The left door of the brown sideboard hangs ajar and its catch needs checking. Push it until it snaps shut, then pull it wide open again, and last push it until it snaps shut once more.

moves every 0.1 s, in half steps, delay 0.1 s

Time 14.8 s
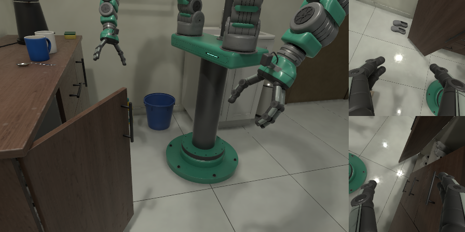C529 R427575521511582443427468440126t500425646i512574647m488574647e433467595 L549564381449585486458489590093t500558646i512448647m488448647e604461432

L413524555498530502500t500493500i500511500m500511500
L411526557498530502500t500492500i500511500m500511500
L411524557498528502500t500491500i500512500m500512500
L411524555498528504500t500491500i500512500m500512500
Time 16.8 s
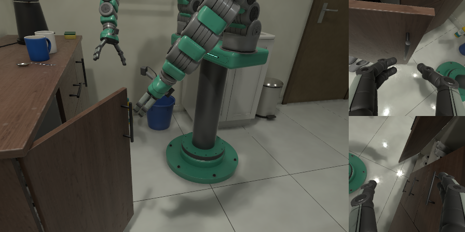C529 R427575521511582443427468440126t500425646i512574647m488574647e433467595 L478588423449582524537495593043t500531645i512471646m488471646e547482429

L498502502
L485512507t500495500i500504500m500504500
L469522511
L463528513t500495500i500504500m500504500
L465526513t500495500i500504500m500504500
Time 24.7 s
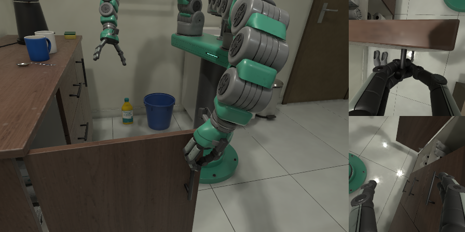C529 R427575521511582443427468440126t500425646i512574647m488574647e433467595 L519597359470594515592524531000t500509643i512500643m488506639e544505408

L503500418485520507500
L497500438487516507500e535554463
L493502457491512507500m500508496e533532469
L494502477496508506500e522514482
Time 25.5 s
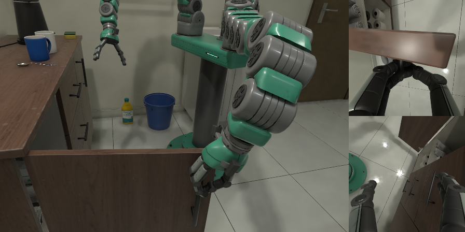C529 R427575521511582443427468440126t500425646i512574647m488574647e433467595 L520597341468594510594531514000t500509643i512500643m488506640e553522396

hold
L493500515502498502500
L491500533504492500500
L489500555506488497500
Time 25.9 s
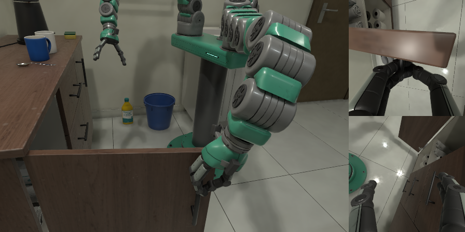C529 R427575521511582443427468440126t500425646i512574647m488574647e433467595 L520597343468594510594530516000t500509643i512500643m488506640e553521396

L486500571510486495500
L483500589516480495500
L476500602520476496500
R500500500 L469500610523474494500
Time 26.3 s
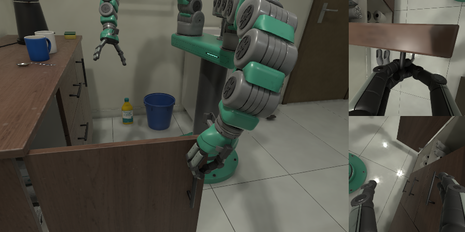C529 R427575521511582443427468440126t500425646i512574647m488574647e433467595 L519597357469594513592525531000t500508643i512501643m488506639e547506404

L461500611525474494500
L455500607524472496500
L449500602524470498500i500513492
L443502602526470502500
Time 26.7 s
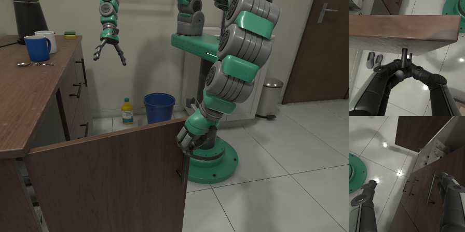C529 R427575521511582443427468440126t500425646i512574647m488574647e433467595 L514597377470593521586517549000t500509643i512502642m488507639e546494412

L438502597524470502500
L434502591522470502500
L429502586520468504500
L425502582520468506500
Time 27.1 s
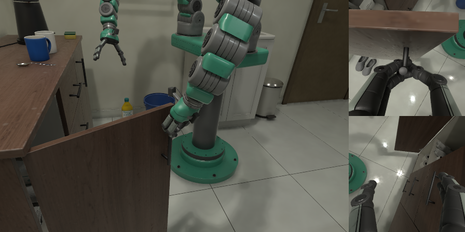C529 R427575521511582443427468440126t500425646i512574647m488574647e433467595 L501597400464589528571507570000t500509643i512502643m488508638e546488418

L419502578518468505500
L414502573516470505500
L412502567514470505500
L409502561512468505500
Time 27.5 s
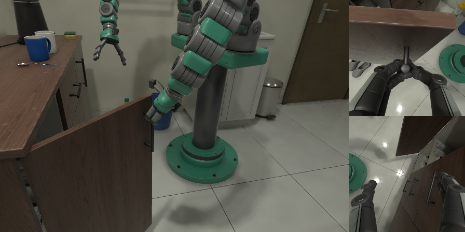C529 R427575521511582443427468440126t500425646i512574647m488574647e433467595 L484597417456585529554500584000t500509643i512502643m488509638e543487423

L405502556510468505500
R498500502 L402502550508470503500
L400502544506470502500
L396502540504470502500
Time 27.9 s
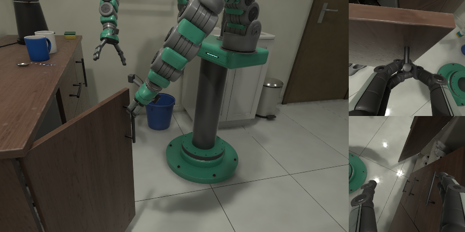C529 R426575521511582443427468440126t500425646i512574647m488574647e433467595 L465597429449583524535495593000t500509643i512501643m488509638e533487430

L393502531502470502500
L392502525502470500500
L390502519502470500500
L391502511502470500500
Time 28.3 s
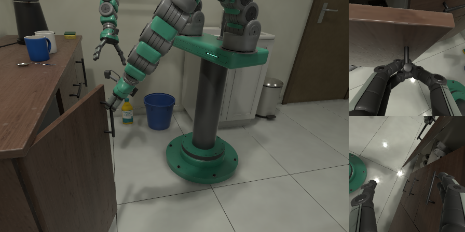C529 R426575521511582443427468440126t500425646i512574647m488574647e433467595 L443597436446583514515493599000t500509643i512501643m488509638e516487440

L391502505500470500500
L400502498500472500500
L412502493500476502500
L433502490500480502500
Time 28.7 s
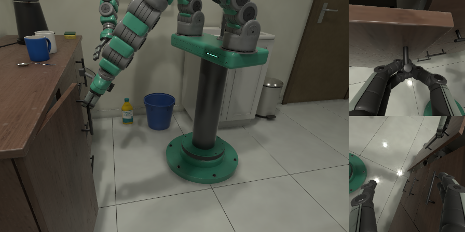C529 R426575521511582443427468440126t500425646i512574647m488574647e433467595 L424597438446584505498492600000t500509643i512501643m488509638e496488451

L447502488500484502500
L463502489500488502500
L479502488500490502500
L493502491
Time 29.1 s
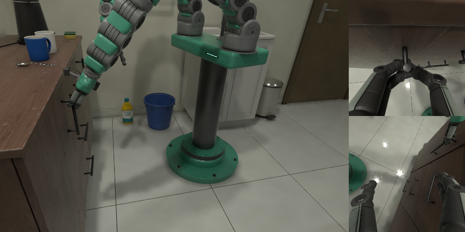C529 R426575521511582443427468440126t500425646i512574647m488574647e433467595 L410597438445583499486492599000t500508643i512500643m488508638e485490457

hold
L505502492
R500500500
Lt500474485i500515491
L507502491t500481489i500508495m500498501
Lt500503499i500487502m500479507
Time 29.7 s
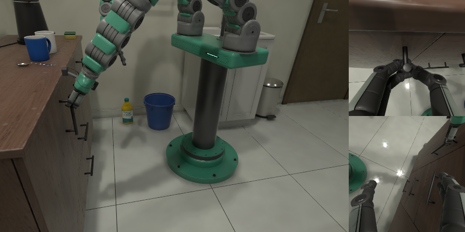C529 R427575521511582443427468440126t500425646i512574647m488574647e432467595 L409597437445583498485492598000t500508643i512500644m488508638e484490458

L507502489t500524502i500470503m500464508
L507502487t500529503i500463503m500456509
L505502488t500527502i500467500m500453508
L499502490i500483499m500454506
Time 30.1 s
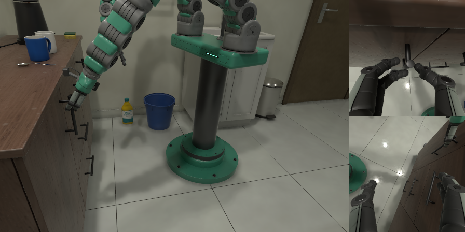C529 R427575521511582443427468440126t500425646i512574647m488574647e432467595 L410596436444583498484492598034t500529646i512472647m488485644e485490458

R500500500 L506504497500500500500i500494500m500482501
L512500501m500498500
L526494504m500505500
L542490507i500501500m500505500
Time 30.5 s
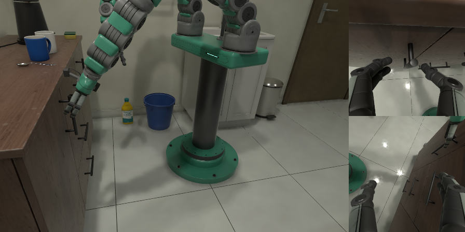C529 R427575521511582443427468440126t500425646i512574647m488574647e433467595 L411597436444583498484492598062t500539645i512461647m488458647e485490457

L565482509m500503500
L581470513
L591460518
L591458516
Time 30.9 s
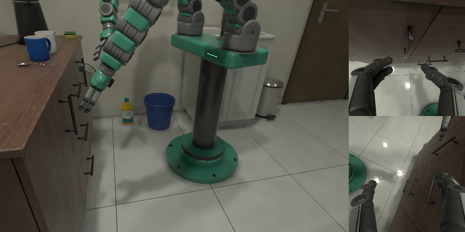C529 R427575521511582443427468440126t500425646i512574647m488574647e433467595 L425592438444583497484492598060t500539645i512462647m488462647e497484454

L581460513
L565466509
L548472504
L536482505
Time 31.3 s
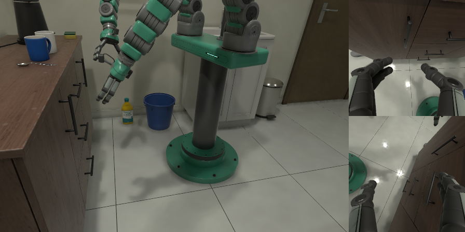C529 R427575521511582443427468440126t500425646i512574647m488574647e432467595 L441584441444583497484492598060t500539645i512462647m488462647e514475450

L522488502
R500500502
hold
hold
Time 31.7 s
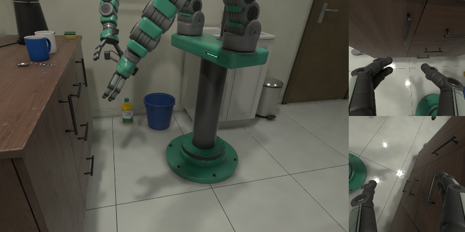C529 R427575521511582443427468440126t500425646i512574647m488574647e433467595 L445582441444583498484492598060t500539645i512462647m488462647e519472449

hold
L500498500
hold
hold
hold
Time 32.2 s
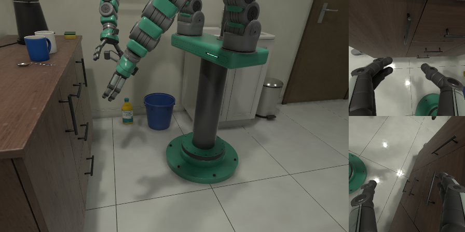C529 R427575521511582443427468440126t500425646i512574647m488574647e433467595 L445582441444583498484492598060t500539645i512462647m488462647e518472449

hold
hold
hold
hold
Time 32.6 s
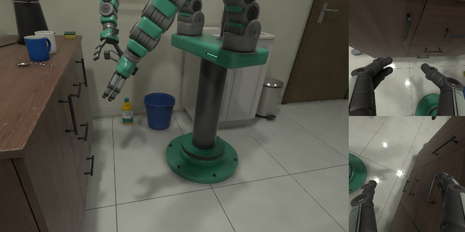C529 R427575521511582443427468440126t500425646i512574647m488574647e433467595 L445582441444583498484492598060t500539645i512462647m488462647e518472449

hold
hold
hold
hold
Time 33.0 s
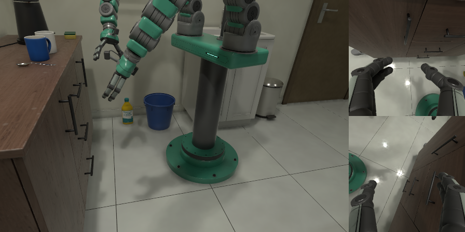C529 R427575521511582443427468440126t500425646i512574647m488574647e433467595 L445582441444583498484492598060t500539645i512462647m488462647e518472449

done
